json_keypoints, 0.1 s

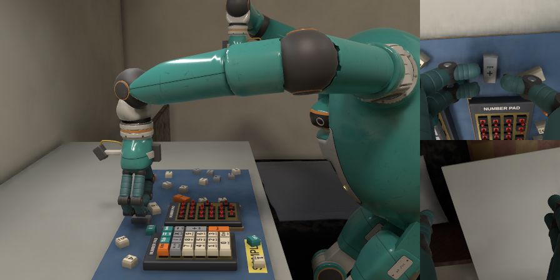R 392 -133 221, 0 0 -100, 0 100 0, 126, tips 0 -75 146, 12 74 147, -12 74 147. L 548 415 36, 0 1 -100, -1 -100 -1, 20, tips 0 20 129, 12 -18 130, -12 -18 130. Camera 337 1071 349, 11 -96 -25, -99 -12 -1
{"right": {"points": [391.6, -133.3, 340.7, 391.5, -206.2, 220.6, 391.8, -60.1, 220.7], "thumb": [0.0, -74.9, 145.6], "index": [11.5, 73.6, 146.7], "middle": [-11.5, 73.6, 146.7]}, "left": {"points": [548.5, 413.6, 155.5, 547.7, 395.0, 35.3, 548.3, 435.5, 35.8], "thumb": [0.0, 19.6, 129.4], "index": [11.5, -17.9, 130.3], "middle": [-11.5, -17.9, 130.3]}}

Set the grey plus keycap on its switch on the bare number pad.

{"right": {"points": [391.9, -133.3, 340.5, 391.7, -206.2, 220.5, 392.0, -60.1, 220.6]}, "left": {"points": [549.4, 413.7, 149.5, 548.7, 395.1, 29.3, 549.3, 435.6, 29.8], "thumb": [0.0, 19.2, 129.3], "index": [11.5, -17.6, 130.8], "middle": [-11.5, -17.6, 130.8]}}
